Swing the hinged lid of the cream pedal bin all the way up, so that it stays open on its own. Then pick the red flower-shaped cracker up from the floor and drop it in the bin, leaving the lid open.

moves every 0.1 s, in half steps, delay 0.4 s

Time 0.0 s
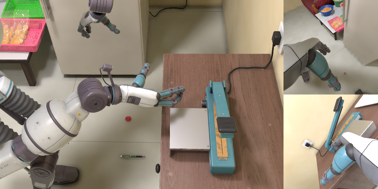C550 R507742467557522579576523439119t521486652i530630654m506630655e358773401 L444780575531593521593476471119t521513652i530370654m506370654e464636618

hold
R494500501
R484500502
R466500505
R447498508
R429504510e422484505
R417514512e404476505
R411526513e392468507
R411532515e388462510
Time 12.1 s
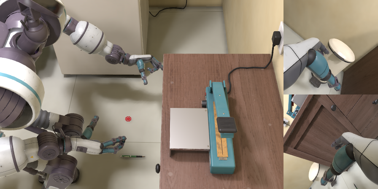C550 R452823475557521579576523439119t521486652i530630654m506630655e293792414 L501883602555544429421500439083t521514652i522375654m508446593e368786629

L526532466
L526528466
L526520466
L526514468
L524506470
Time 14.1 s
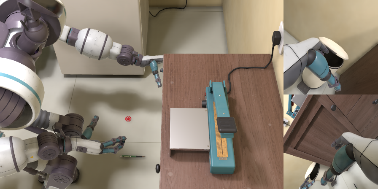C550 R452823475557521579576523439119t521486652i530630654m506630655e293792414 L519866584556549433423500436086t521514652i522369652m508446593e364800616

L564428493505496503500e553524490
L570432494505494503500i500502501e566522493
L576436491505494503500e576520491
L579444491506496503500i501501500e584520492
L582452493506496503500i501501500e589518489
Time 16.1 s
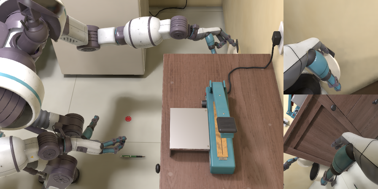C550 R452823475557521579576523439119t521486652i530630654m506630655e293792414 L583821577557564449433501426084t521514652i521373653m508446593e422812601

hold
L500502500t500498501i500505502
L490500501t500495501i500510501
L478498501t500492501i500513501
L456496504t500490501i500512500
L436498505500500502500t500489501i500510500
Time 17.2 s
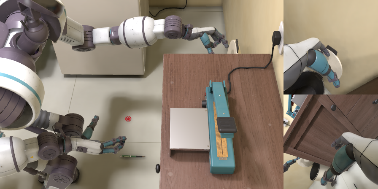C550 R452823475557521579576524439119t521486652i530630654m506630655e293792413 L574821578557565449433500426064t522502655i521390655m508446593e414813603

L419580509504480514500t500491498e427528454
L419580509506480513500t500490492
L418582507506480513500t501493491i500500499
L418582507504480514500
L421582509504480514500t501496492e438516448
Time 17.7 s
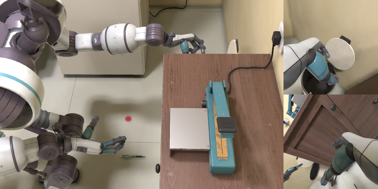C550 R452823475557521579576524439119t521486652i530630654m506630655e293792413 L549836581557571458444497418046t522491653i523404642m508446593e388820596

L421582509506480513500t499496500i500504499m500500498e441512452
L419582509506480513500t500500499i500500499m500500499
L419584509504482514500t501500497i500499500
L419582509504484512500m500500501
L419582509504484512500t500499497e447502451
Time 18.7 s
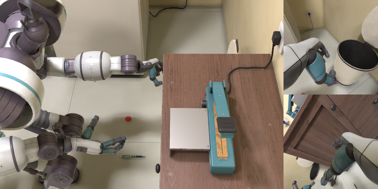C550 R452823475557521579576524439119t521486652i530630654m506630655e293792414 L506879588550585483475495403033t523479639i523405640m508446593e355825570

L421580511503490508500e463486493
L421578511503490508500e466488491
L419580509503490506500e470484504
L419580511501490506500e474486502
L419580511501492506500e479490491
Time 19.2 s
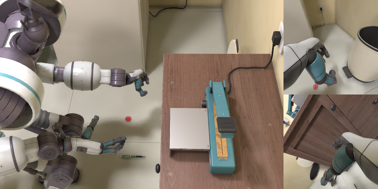C550 R452823475557521579576524439119t521486652i530630654m506630655e293792414 L486899591545589490486497401033t523479639i523405640m508446593e346823565

L421580511503492506500e485488508
L419580511503492506500e489492508
L421578513501490506500e490500489
L428572508501492506500e494502489
L438560507503494506500e500500500
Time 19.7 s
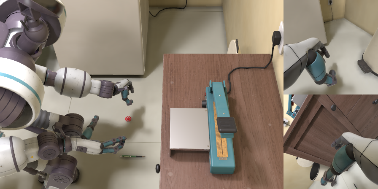C550 R452823475557521579576524439119t521486652i530630654m506630655e293792414 L462922595540591496495498400033t523479639i523405640m508446593e337819565

L456542506503496504500e504496514
L473526506500496502500e504498514
L486512504
L496504501
L500500500500500502500
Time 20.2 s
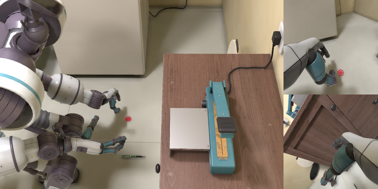C550 R452823475557521579576524439119t521486652i530630654m506630655e293792414 L443941598536593501502500400033t523479639i523405640m508446593e336818565

hold
hold
L506506501
L512512500
L520524501
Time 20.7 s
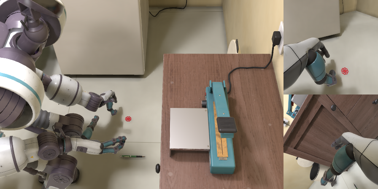C550 R452823475557521579576524439119t521486652i530630654m506630655e293792414 L441943599536593501503500400033t523479639i523405640m508446593e336818565

L529534502
L537546503500502500500
L543552502
L545554502e568530494
L540552500e568526496
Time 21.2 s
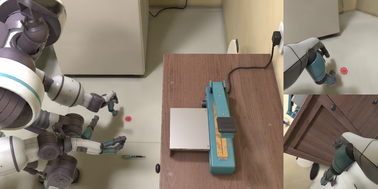C550 R452823475557521579576524439119t521486652i530630654m506630655e293792414 L443946599535594501503500400033t523479639i523405640m508446593e339820565

L533550501
L522548499
L510542501
L502536500
L500530500
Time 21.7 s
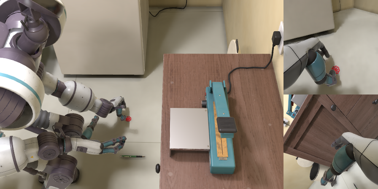C550 R452823475557521579576524439119t521486652i530630654m506630655e293792414 L454959599536593501502500400033t523479639i523405640m508446593e356828563

L500524500
L500518502
L498514500
L500508500
L500508500
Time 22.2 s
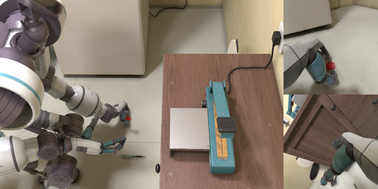C550 R452823475557521579576524439119t521486652i530630654m506630655e293792414 L457970599535593501502500400033t523479639i523405640m508446593e368832559

hold
Lt500501501
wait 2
L502510500t499501501
L504512501t500499497i500502497
Lt500495496i501505496
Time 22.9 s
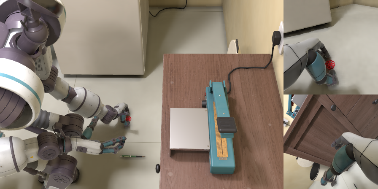C550 R452823475557521579576524439119t521486652i530630654m506630655e293792414 L457973599535594500502500400033t524479638i524405639m508446593e370833559

hold
Lt500496499i501505499
Li501504500
Lt500498500i501505500
Li500505500
L498502500t499495500i500505500
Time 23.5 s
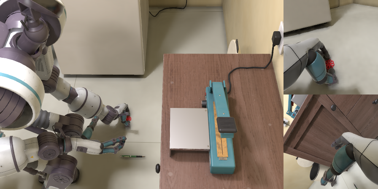C550 R452823475557521579576524439119t521486652i530630654m506630655e293792414 L458974600535594501502500400026t524475634i525409635m508446593e372833559

Lt499495500i500505500
Lt499500500i500501500
Lt500498499i501503499m500500499
Lt500495498i501505497m500501496
Lt500493498i501506497
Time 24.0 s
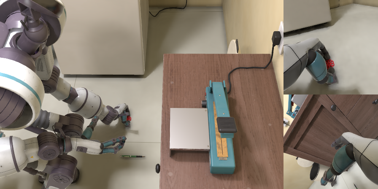C550 R452823475557521579576524439119t521486652i530630654m506630655e293792414 L458974599535594501502500400020t525472634i525417636m508446593e372833559

Lt500496499i501505498m500500496
Lt500496499i501506498m501500496
Lm501500496
Lm500500496
Lm500500496
L500498502
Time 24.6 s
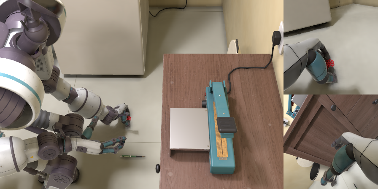C550 R452823475557521579576524439119t521486652i530630654m506630655e293792414 L457975599535594501502500400018t525470633i526417635m508446588e372833558

L500494502m500500496
L502484500t499497498m500499497
L500472500t499499499i500503499
L496456501t499500499m500499500
L492444499e442480518
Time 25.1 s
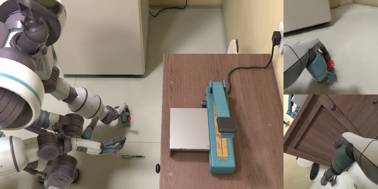C550 R452823475557521579576524439119t521486652i530630654m506630655e293792414 L457974600535594501502500400017t525470634i526417635m509446582e372833559

L496428499
L504414499500502498500t500498499
L520404497i500504499e443474526
L534400497500502498500t500497498i501505498m500499499e458476530
L544396498500504498500t500496498e470478529
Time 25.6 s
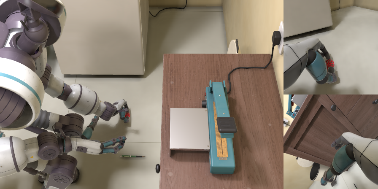C550 R452823475557521579576523439119t521486652i530630654m506630655e293792414 L456961599535594501502500400019t524471634i526417635m509445580e359829562

L546394498i501506498e476480528
L548394497500502498500t500496498e484484529
L548394497499502496500e488486530
L548394497e494486529
L546394498500504498500e498488529
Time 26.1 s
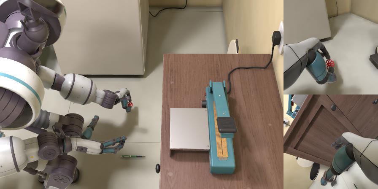C550 R452823475557521579576523439119t521486652i530630654m506630655e293792414 L463937599536593500500500400019t525470634i526417635m509444579e349824567

L548392497e504490528
L548394497500502498500e510492527
L548394499500502498500e516494528
L548396497500502498500e520498527
L554398496500502498500e532502526
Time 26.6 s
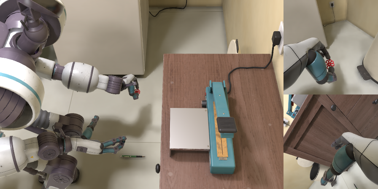C550 R452823475557521579576524439119t521486652i530630654m506630655e293792414 L476909598538593499498500400018t525469634i526417635m509444579e346820575

L564404497500504498500e546508524
L578416495500504498500e564514521
L588430496500502498500t500497498i501506498m500500499e581520517
L600448494500502498500t500499499i500503499e596522511
L608468493500504498500t500500499m500500501e605524503
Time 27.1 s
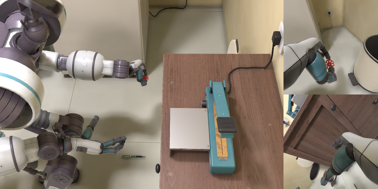C550 R452823475557521579576523439119t521486652i530630654m506630655e293792414 L491878597540592498496500400018t525469634i526417635m509444579e354820583

L612486492m500501502e608522495
L614500492500502498500e609518489
L614506492t500498499i501504499e607514485
L612512492500502498500t500497498m500500499e605510483
L608518493499502496500t500496498i501505498m500499499e596506480
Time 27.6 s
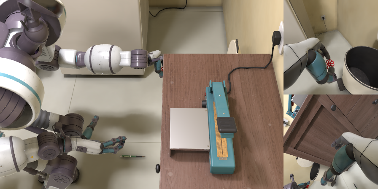C550 R452823475557521579576523439119t521486652i530630654m506630655e293792414 L515867595541591497493500400019t525470634i526417635m509444579e373824585

L600526494499502496500t500496498i501506498e588502480
L582542495m500500499e572500478
L564556493500502498500
L542562496
L526558498501502496500
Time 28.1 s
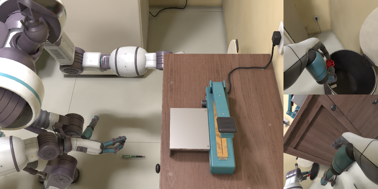C550 R452823475557521579576523439119t521486652i530630654m506630655e293792414 L545870593542591496492500400018t525470633i526417635m509444579e402828581

L514544498
L506530497
L502514500
Lt500498498i500504498
Lt500500499i500503499
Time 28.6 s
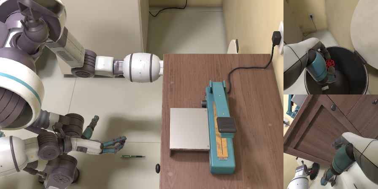C550 R452823475557521579576524439119t521486652i530630654m506630655e293792414 L559884592543590496490500400018t525469634i526417635m509444579e417828575

Lm500500502
Li500502499
Lt500499500i500501500m500500501
Lt500499500i500499500m500500499
Lt500501500m500500498
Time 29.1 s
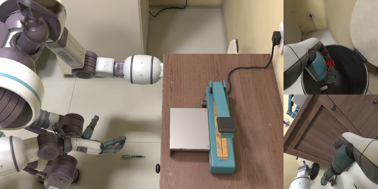C550 R452823475557521579576524439119t521486652i530630654m506630655e293792414 L559886591544590496490500400019t525470633i526417635m509445579e418828573

Li500498500
Lt500502500
Lt500503500i499496500m500500501
Lt499506501i499493500m500501507
Lt499504500m500502509
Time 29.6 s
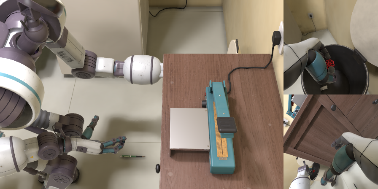C550 R452823475557521579576524439119t521486652i530630654m506630655e293792414 L559886591544590496490500400020t525471634i525416635m509445579e417828573

Lm500501509
Lm500500507
Lm500499505
hold
hold
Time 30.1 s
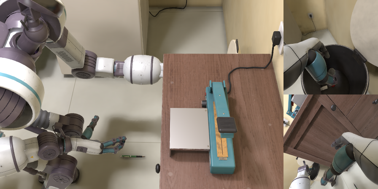C550 R452823475557521579576524439119t521486652i530630654m506630655e293792414 L559886591544590496490500400028t524476634i524408635m509446586e417828573

L498490498t499504506i499496506
L496478499t497507512i498494511
L490460497t497509515i497491515e490496516
L483444494t499508513i499495512
L470430490t502505507i500498506
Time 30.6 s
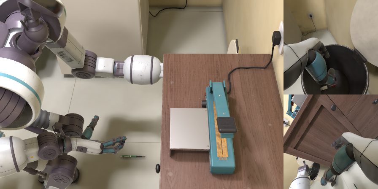C550 R452823475557521579576524439119t521486652i530630654m506630655e293792414 L559886591544590496490500400029t524476634i524408636m509445592e417828573

L457424482t502502503i500497503
L440426478t500500501e450502517
L432434475t499502500e444500518
L434444477t498502500
L445454480
